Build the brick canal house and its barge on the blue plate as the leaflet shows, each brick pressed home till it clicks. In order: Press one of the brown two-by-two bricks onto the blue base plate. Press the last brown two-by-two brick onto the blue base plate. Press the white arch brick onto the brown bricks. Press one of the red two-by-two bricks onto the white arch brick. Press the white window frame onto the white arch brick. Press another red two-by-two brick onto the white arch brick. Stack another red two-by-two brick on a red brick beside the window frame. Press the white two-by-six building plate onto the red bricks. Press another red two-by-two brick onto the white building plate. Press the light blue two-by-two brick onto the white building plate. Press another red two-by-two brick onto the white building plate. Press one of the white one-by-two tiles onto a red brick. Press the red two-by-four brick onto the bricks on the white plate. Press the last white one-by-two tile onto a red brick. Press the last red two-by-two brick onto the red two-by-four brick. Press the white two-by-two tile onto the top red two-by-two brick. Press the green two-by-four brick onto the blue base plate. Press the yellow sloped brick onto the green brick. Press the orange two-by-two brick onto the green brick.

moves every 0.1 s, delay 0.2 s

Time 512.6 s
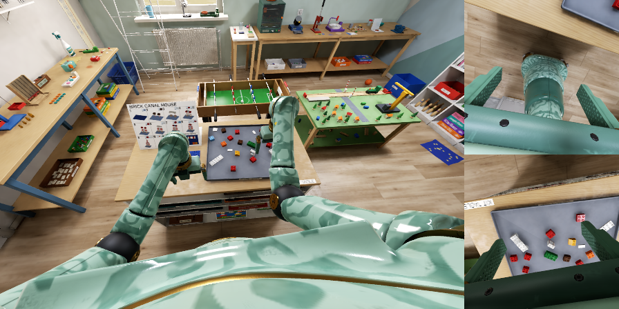C554 R540633352500600500401500484110e536599283 L458642322500600501599500515110e432607257 E491554

hold
R501500500
R504500500500499497500
R510501500500498493500
R517502499499497488500 L500499499
R525501500499496483500
R532499501499494478500
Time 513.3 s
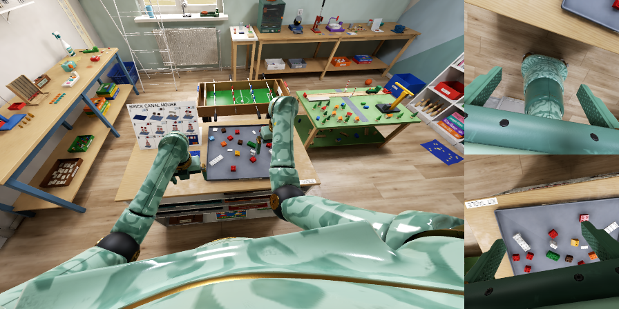C554 R543634352507600500402507482110e537599283 L458642322500600500599500515110e432607257 E491554

R537496501498493473500
R542490502498492469500
R545482504497490464500
R546472506496488459500
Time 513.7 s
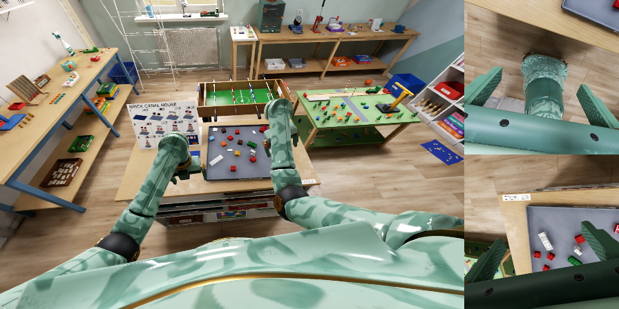C554 R557633352540592499412539473110e540601283 L458642322500600500599500515110e432607257 E491554

R543462509495487454500
R535451511495486450500
R523441514494485446500
R506433515493484442500
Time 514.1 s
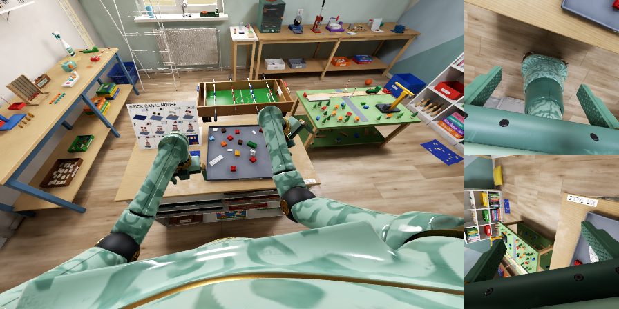C554 R576620356585552507456579457110e546602283 L458642322500600500599500515110e432607257 E491554

R485430516492485438500
R463431515492486435500
R443438511493488433500
R427449504496491431500
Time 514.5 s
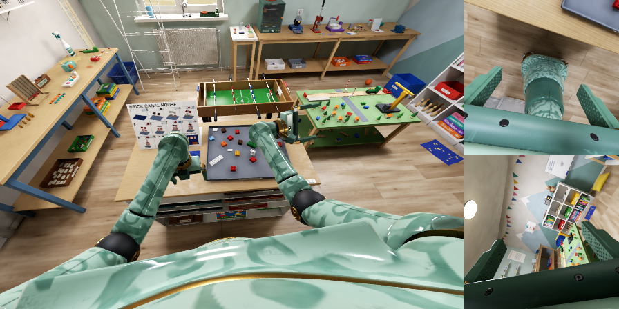C554 R575592363592473527538576447110e554604282 L458642322500600501599500515110e432607257 E491554

R417463496500496431500
R414478488506501432500
R417492481513505434500
R426505477521509436500
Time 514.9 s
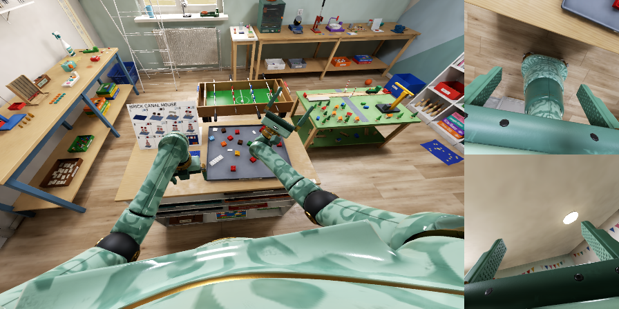C554 R543573363527411536587506451110e564603283 L458642322500600501599500515110e432607257 E491554

R439518475529512439500
R454531476535512443500
R470543480539510447500
R486554485543508449500
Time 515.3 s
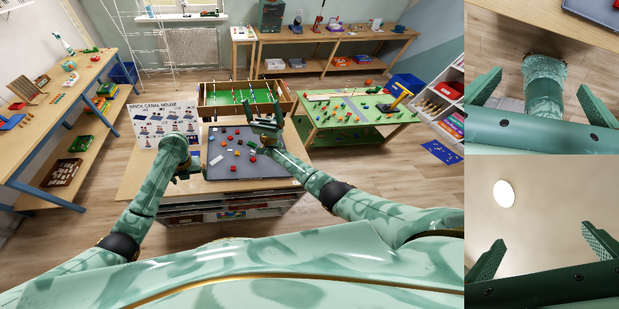C554 R514577353447416509558456432110e576597289 L458642322500600501599500515110e432607257 E491554

R504562492545505452500
R522567499545501454500e526474513
R539566505543498456500e526475510
R553562510540495458500e526475507
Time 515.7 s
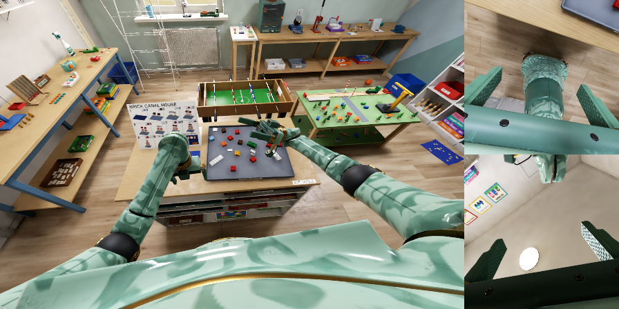C554 R510601348405477481523480405110e588586295 L458642322500600501599500515110e432607257 E491554

R567557514537491459500e524474506
R576549517533489461500e521476504
R583539518530487463500e520477502
R585528517525486465500e519478500
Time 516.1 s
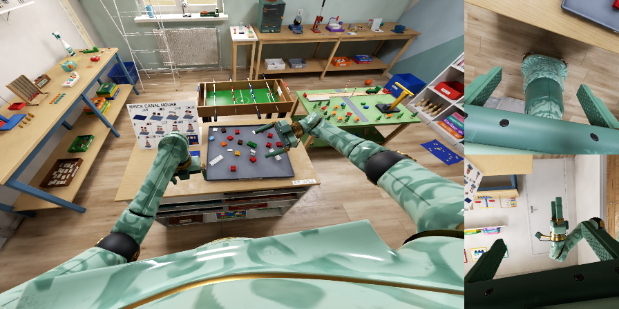C554 R534627353413546479533520408110e598576297 L458642322500600501599500515110e432607257 E491554

R587520516521486467500e518480499
R584511514517486469500e516482498
R578504512514487472500e514484497
R572498510511488475500e512485497
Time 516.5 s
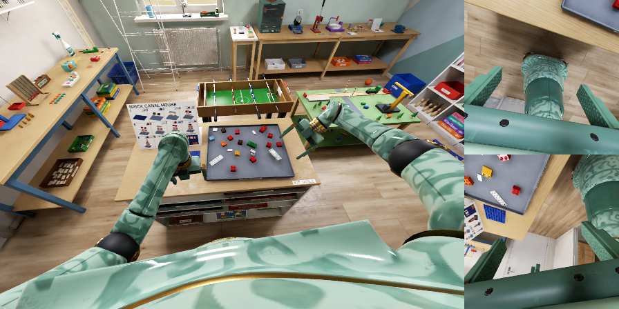C554 R571639360450586489562527427110e605568297 L458642322500600500599500515110e432607257 E491554

R563495507508489478500e510488497
R554493505505491481500e508489497
R543492503504493485500e507492498
R534493502503495488500e506494497
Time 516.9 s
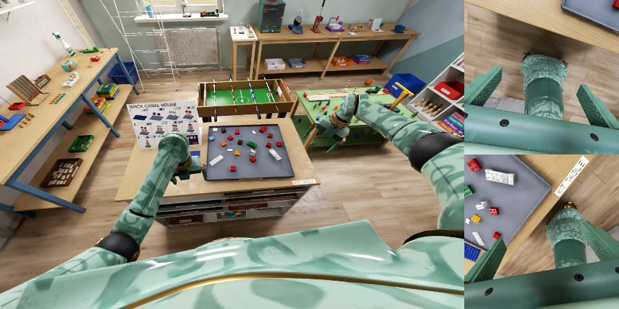C554 R600638364483599497581512443110e609563296 L458642322500600501599500515110e432607257 E491554

R522495501502496491500
R512496500501498495500
R505498500
hold
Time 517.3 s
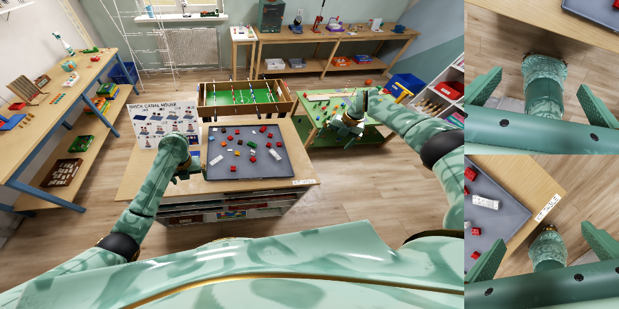C554 R613636365499600500586501450110e611560295 L458642322500600500599500515110e431607257 E491554

R499500500
hold
hold
hold
hold
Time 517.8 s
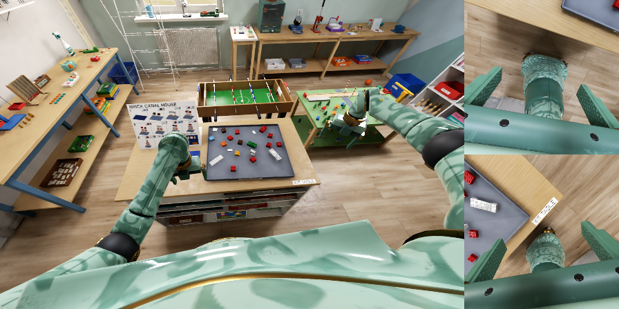C554 R614636365500600500586500449110e611560295 L458642322500600500599500515110e432607257 E491554

R499499499
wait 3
B501499503
B503498511
B506495522
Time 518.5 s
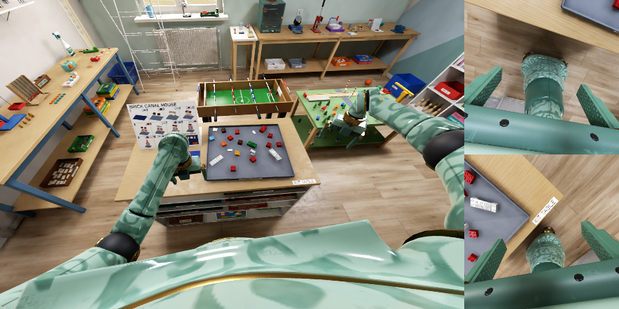C554 R614635365500600500586500449110e612560295 L458642322500600501599500515110e432607257 E491554

B509493534
B512491546
B515489556
B517487565
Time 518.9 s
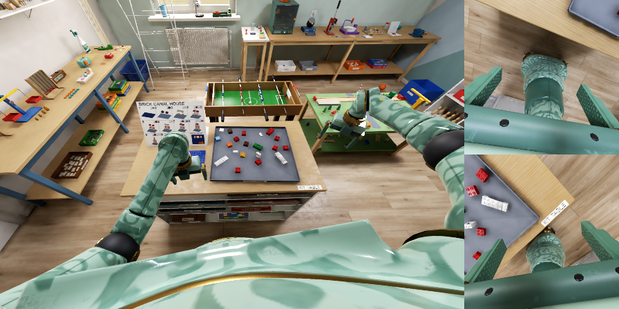C554 R614635365500600500586500449110e611560295 L458642322500600501599500515110e431607257 E491554

B518486571
B520485576
B521484578
B522484580
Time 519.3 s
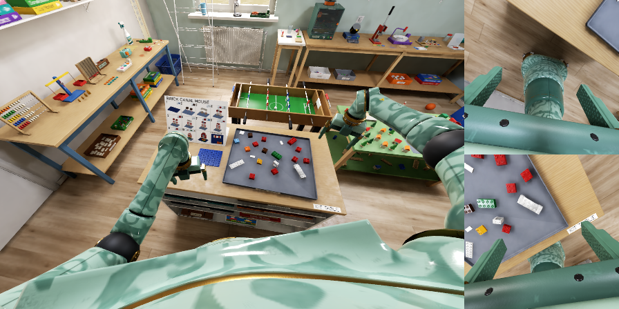C554 R614635365500600500586500449110e611560295 L458642322500600501599500515110e431607257 E491554

B521485579
B520485575
B519486571
B518487564
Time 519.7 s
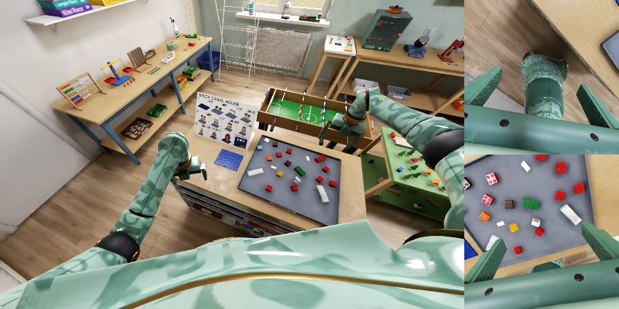C554 R613636365500600500586500449110e611560295 L458642322500600500599500515110e431607256 E491554

B515489555
B512491545
B509493534
B506495523
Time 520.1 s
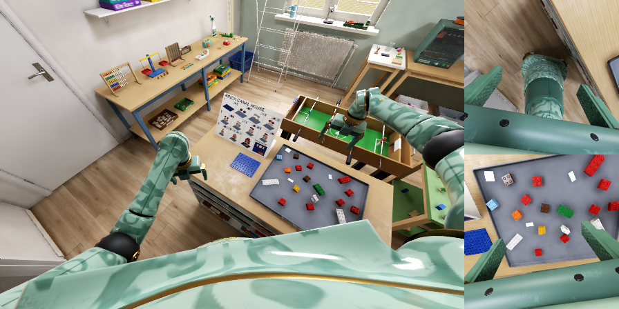C554 R613636365500600500586500449110e611560294 L458642321500600500599500515110e431607256 E491554

B502498510
hold
hold
hold
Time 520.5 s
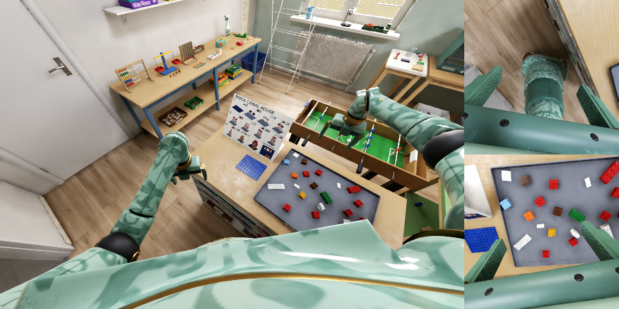C554 R614636365500600500586500449110e611560295 L458642322500600500599500515110e431607256 E491554

hold
hold
L500501500
R500499499 L500502499
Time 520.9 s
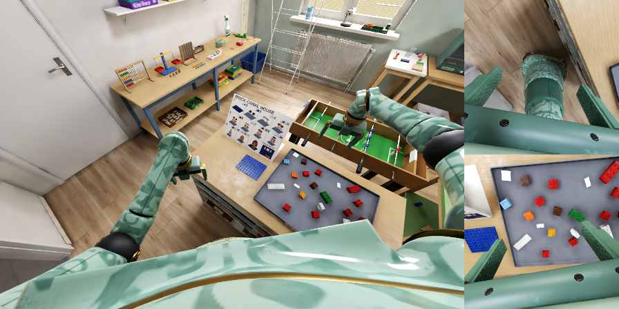C554 R614635365500600500586500449110e612560295 L458642322500600500599500515110e432607257 E491554

Re502502499 L500504499e501506500
Re504504499 L500507499e502509500
Re504506498 L500509500e502511500
R500498500e504506498 L500510500e501511500
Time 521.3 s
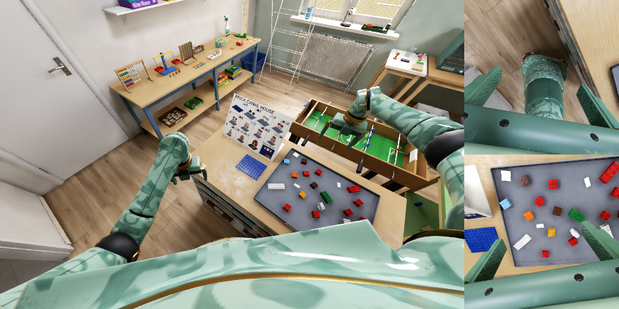C554 R614634365500600500586500449110e612559295 L458642322500600500599500515110e432607257 E491554

Re505507498 L500512499e501514500
Re505507498 L500514499e501516500
Re505509498 L500516500e502517500
R500499499e505510498 L500518500e502518500
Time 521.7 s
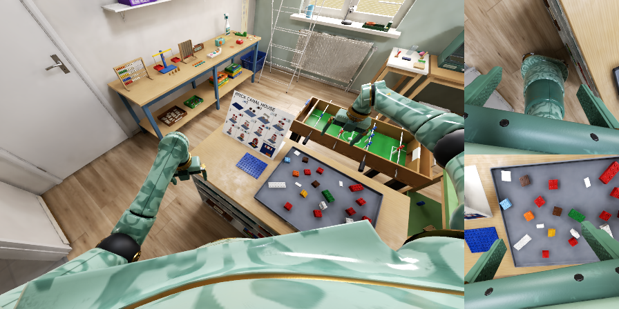C554 R614628365500600500586500449110e614557293 L458642321500600500599500516110e432607256 E491554

Re506510498 L500519500e502520500
Re505511498 L500520499e502522500
Re505512499 L500521499e502523500
Re505513499 L500522500e502523500
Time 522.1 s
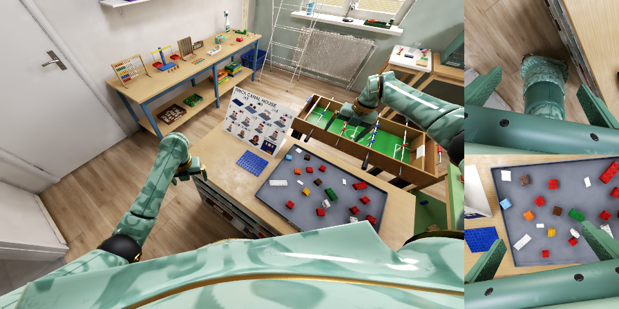C554 R614620364500600500586500449110e617553292 L458642321500600500599500515110e433607255 E491554

Re504512499 L499522500e502523500
Re504512499 L499523500e502523499
Re504513499 L500523499e502523499
R499499499e504513499 L500523499e502523499
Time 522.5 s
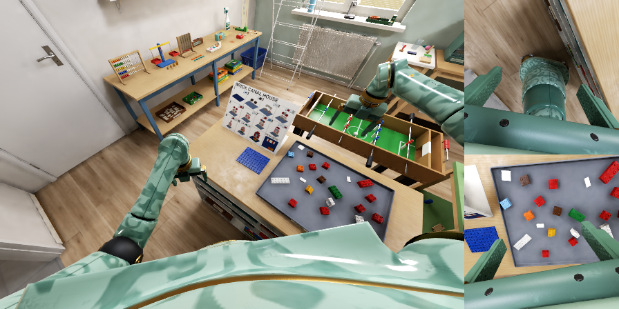C554 R614611363500600500586500449110e619549290 L458642320500600500599500516110e434608254 E491554

R499500499e503513500 L500522500e502523499
Re503513500 L500522500e503523500
Re503513500 L500522500e504523499
Re502513501 L500521500e504523499
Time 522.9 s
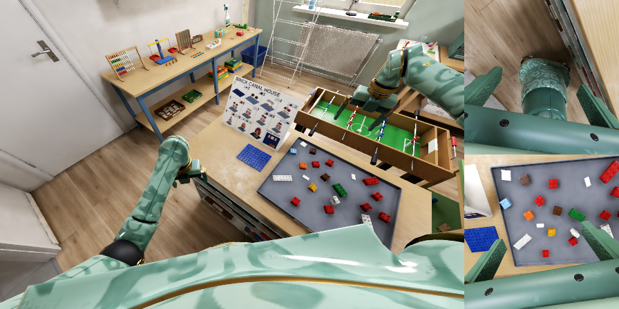C554 R614601362500600500586500449110e621546289 L458643318500600500599500516110e435609252 E491554

R499500499e502514501 L500520500e505523499
Re502513501 L500518499e507523499
R500500499e502513501 L500517499e509523499
Re501513502 L500516499e510522499
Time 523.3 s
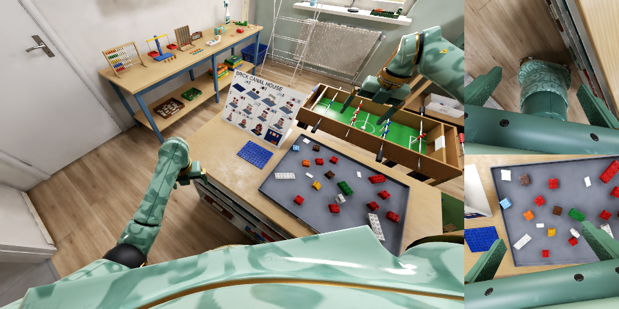C554 R614592360500600500586500449110e622542287 L459643317500600501599500516110e438609250 E491554

R500500500500500501500e501511502 L500515500e510518499
R499500500e500508502 L500513500e509515499
Re500507501 L500510500e509512499
R500501499 L500508499e509510498
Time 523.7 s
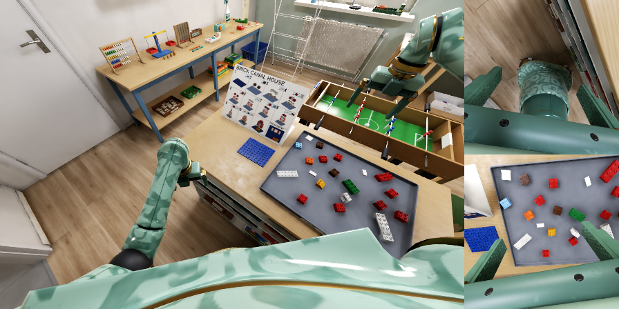C554 R615585358500600501586501449110e623539286 L459642315500600500599500516110e442610248 E491554

L500506500e510507498
L500505500e510505498
Le510502498
L500501499
